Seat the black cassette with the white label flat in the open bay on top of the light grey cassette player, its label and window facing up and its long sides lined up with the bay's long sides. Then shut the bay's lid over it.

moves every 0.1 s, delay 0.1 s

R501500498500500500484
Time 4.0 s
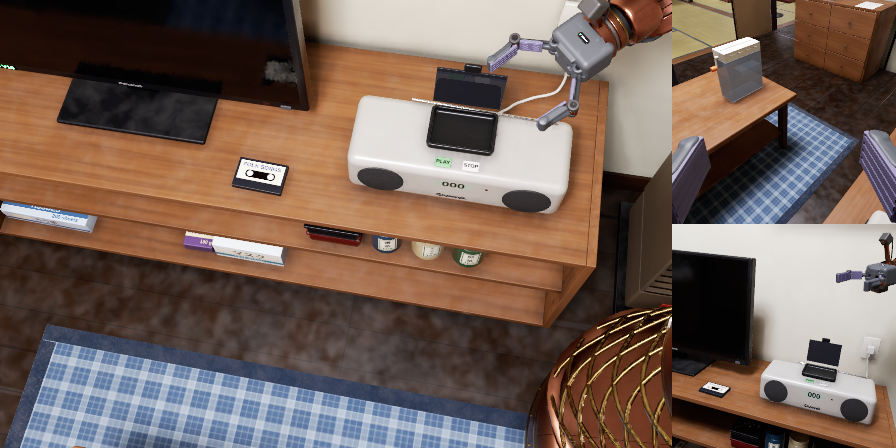C567 R542717383418521447445496583096e632663393

R495504502500502499500
R489507503501503498500
R477512505503505496500
R464517508504508494500
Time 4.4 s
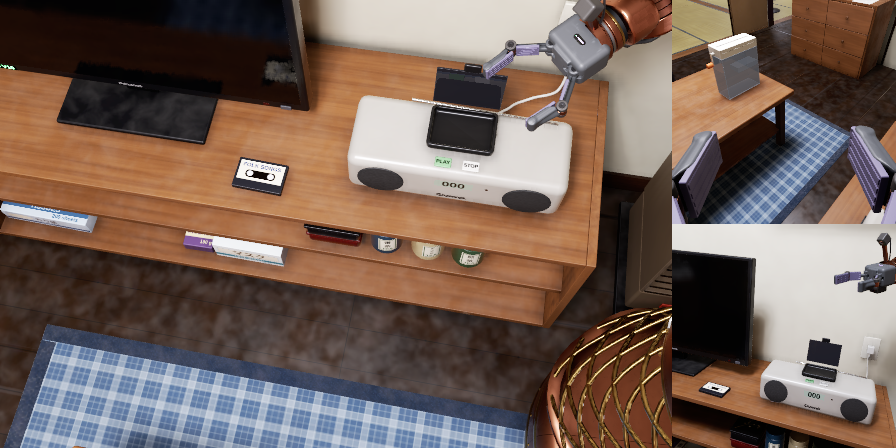C567 R539719384417523449447496585080e631663393

R455521510505511492500
R451523510505512490500
R449524511505513489500
R449524512505514489500
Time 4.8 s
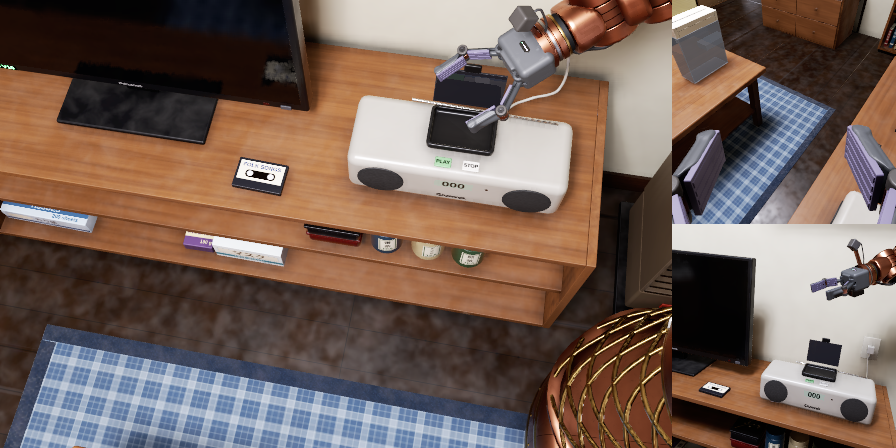C567 R521727389415537462458497591080e616663391

R450524511505515489500
R450524512504515489500
R451525513504515488500
R451526513503515488500
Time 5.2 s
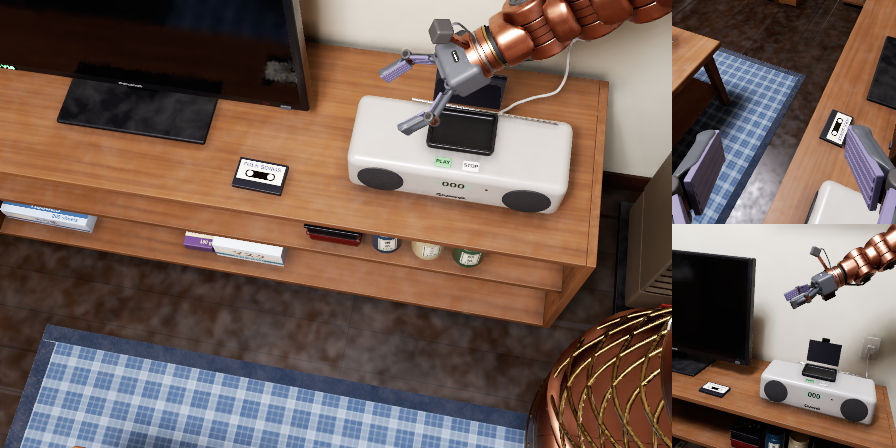C567 R501737394417552479475498597080e595663387

R452524514503515488500
R452524514502515488500
R454525514501515488500
R456524515500514489500
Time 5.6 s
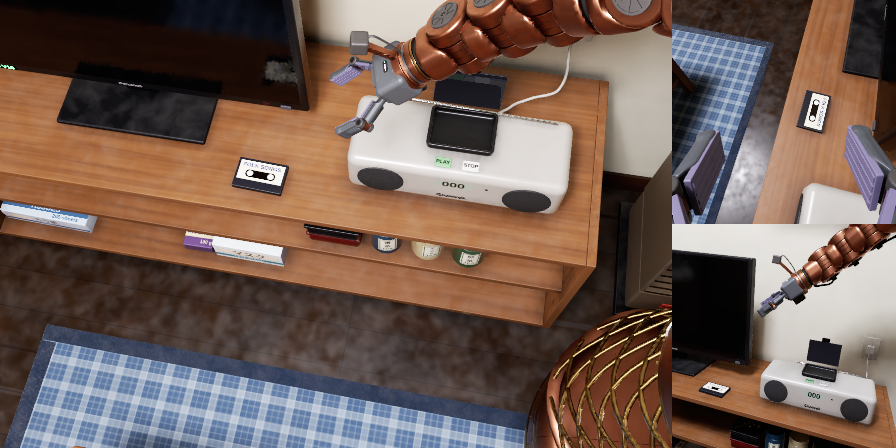C567 R480746399426567496493498600080e569664379

R459523515500512491500e456522488
R461523516499511492500e462529490
R463520518499511492500e463530491
R467518511500510493500
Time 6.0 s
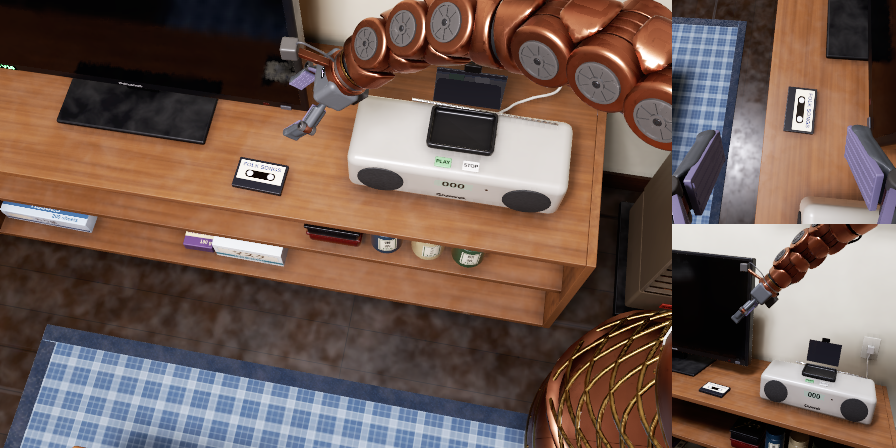C567 R463755404436577506509500600080e547673373

R470516506500508495500
R475512504500506496500
R481510504500505497500
R490508503500504497500
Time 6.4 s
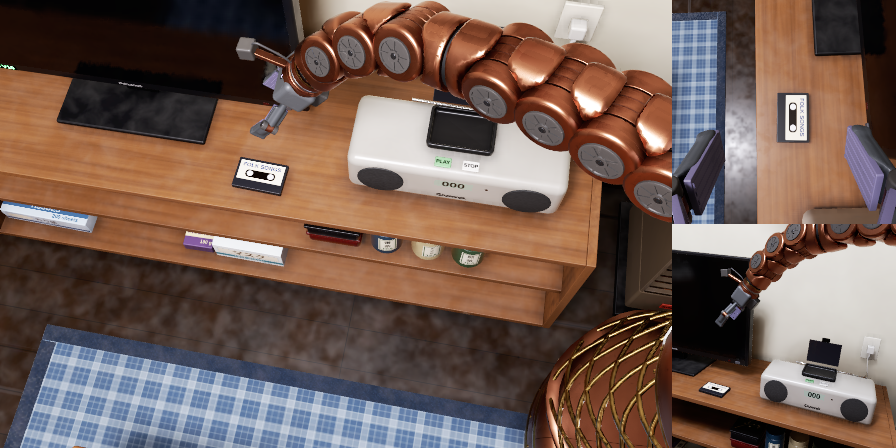C567 R451760407444582511518500598080e535687371

R496504502500503499500
hold
hold
hold
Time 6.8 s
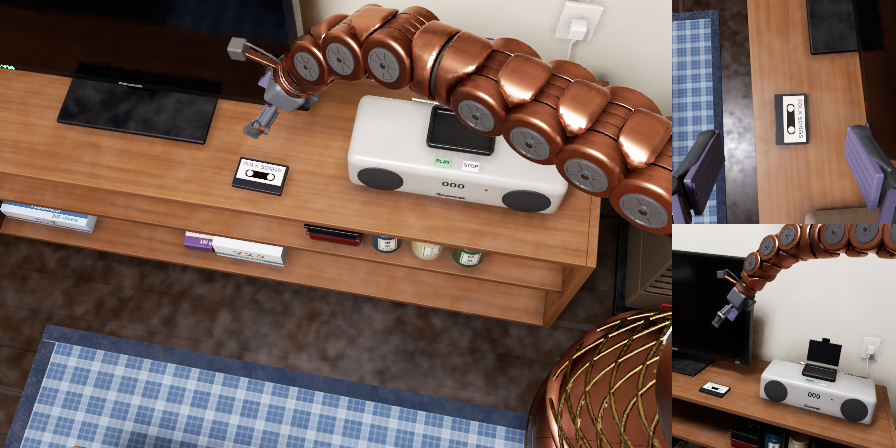C567 R449761408446583512522500598080e532693370

hold
hold
R500502499
R500503499
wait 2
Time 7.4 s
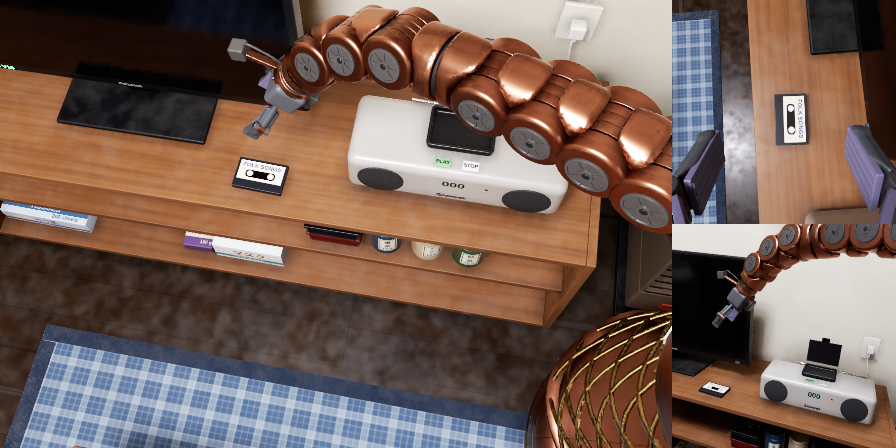C567 R449762408445583513522500598080e532693369

hold
hold
R500505500e500501500
R500511500e500507500
R500518499e500513500
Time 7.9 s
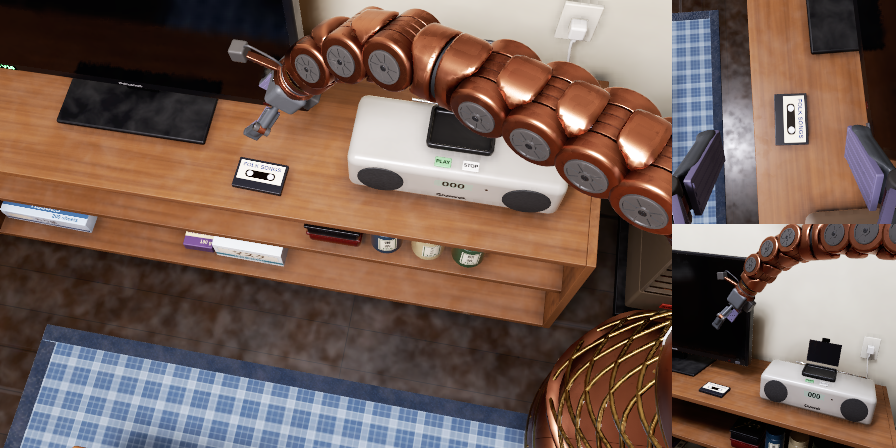C567 R449763408445583512522500598080e532693369

R500522499e500518500
R500528500e500522500
R500531500e500525501
R500528500e500522501
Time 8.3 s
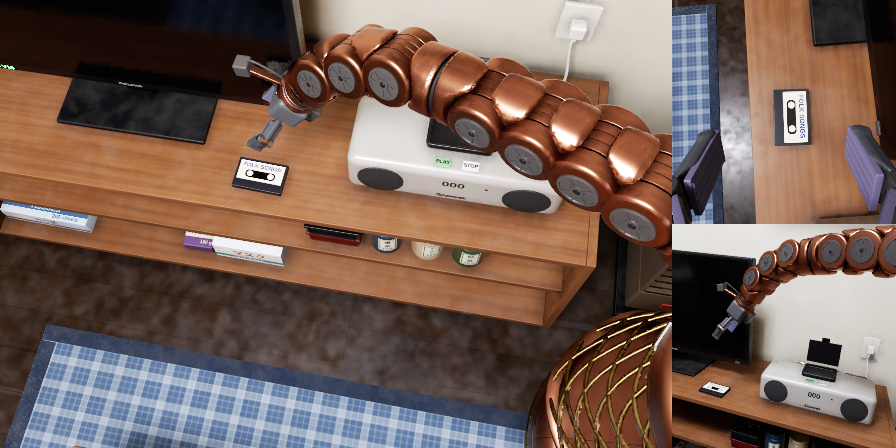C567 R449773408446583512522500598080e532702369

R500526499e500520500
R500523499e500518500
R500525499e500520500
R500524500e500519500
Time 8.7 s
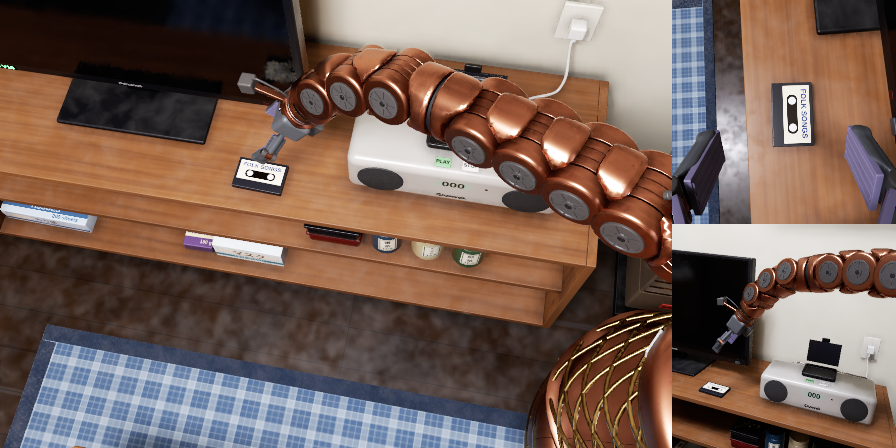C567 R449784408446583512522500598080e532713370

R500523500e500519500
R500521500e500517500
R500522499e500518500
R500524499e500519500
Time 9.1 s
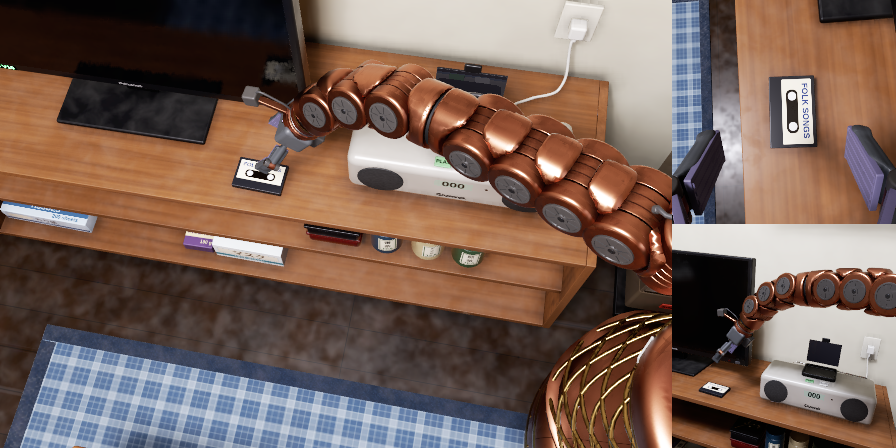C567 R449793408445583512522500598080e532722370

R500525500e500520500
R500524500e500519500
R500520500e501516500
R500515500e501512500
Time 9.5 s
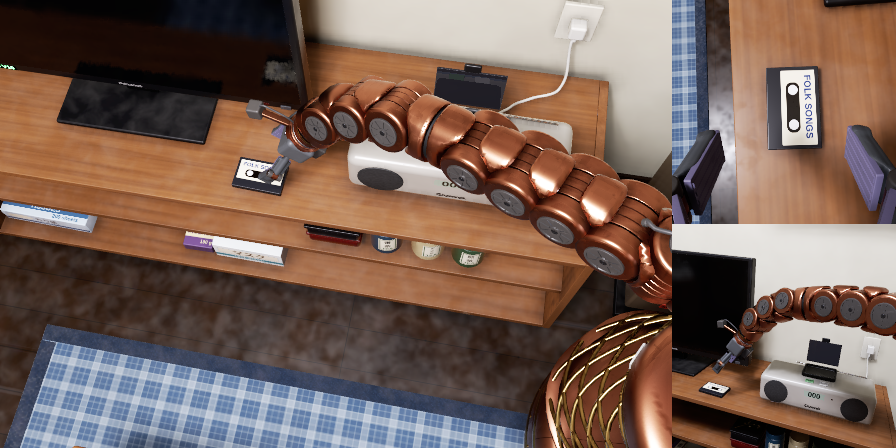C567 R449803408446583512522500598080e532732370

R500509500
hold
hold
R500502499
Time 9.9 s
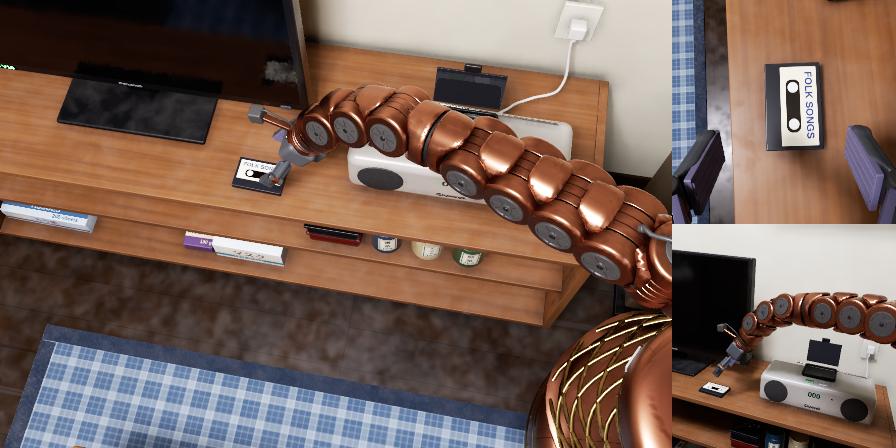C567 R449806408445583513522500598080e532736370

hold
hold
R499507501
R497514503
R495526505
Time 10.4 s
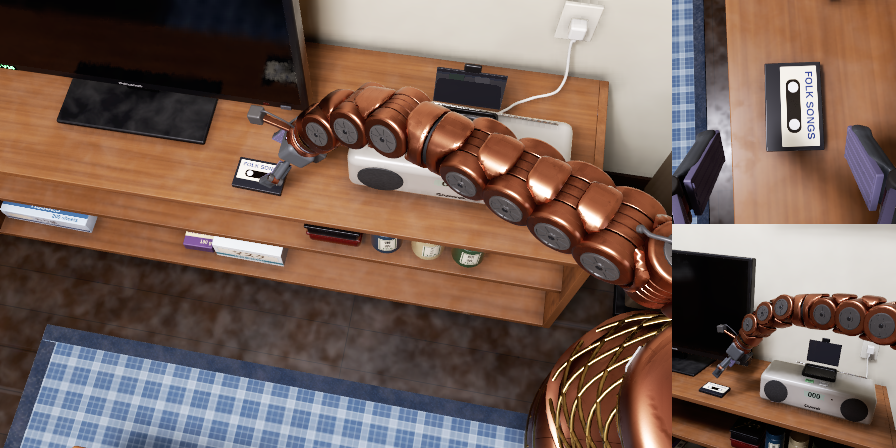C567 R449806408445583512522500598080e532737370

R493531507
R495534506500500500500
R496531504
R497527502e503531505
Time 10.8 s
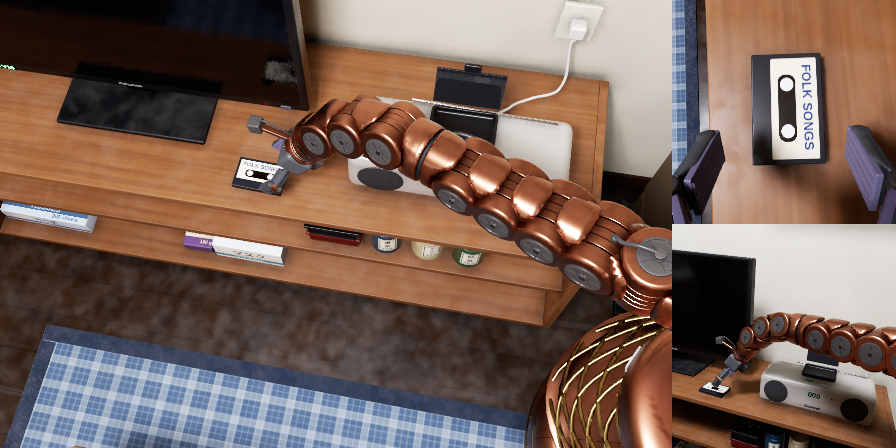C567 R447820411446584512522500598080e530753371

R499523501e505520506
R500515500
R500511499
R500505500
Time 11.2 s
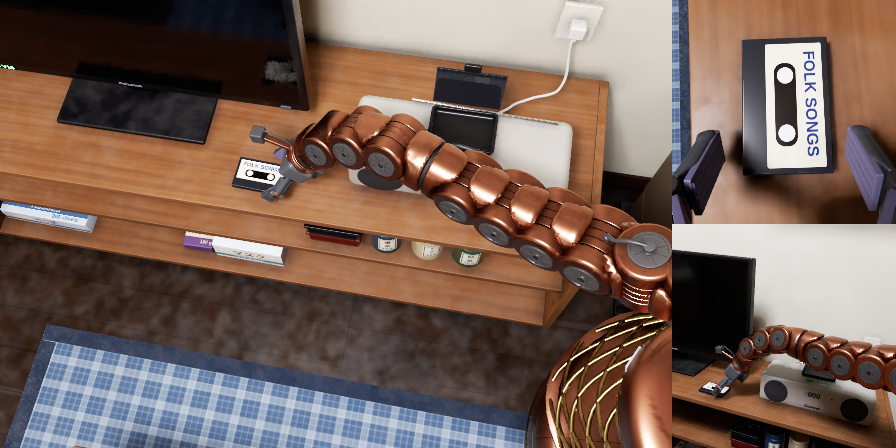C567 R447827411446583512522500598080e532766373

hold
hold
hold
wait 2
R499501500500500500478
